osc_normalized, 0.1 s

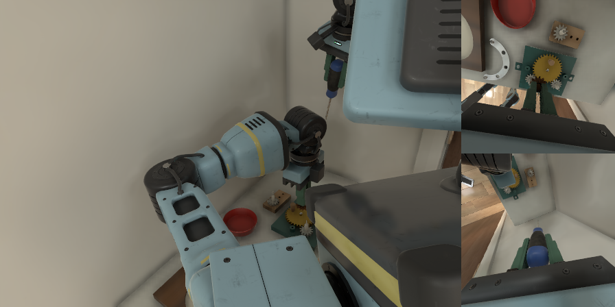R 618 -48 364, 28 0 -96, 78 58 23, 29. L 502 63 109, 0 -1 -100, 66 -75 0, 9. Base. Camera -118 282 695, 83 -7 -56, -15 -98 -9

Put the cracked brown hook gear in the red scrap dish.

[0.000, 0.000, 0.000, 0.000, 0.000, 0.000, 0.99, 0.041, 0.126, 0.000, 0.000, 0.000, 0.000, 0.99, 0.000, 0.000, 0.000]
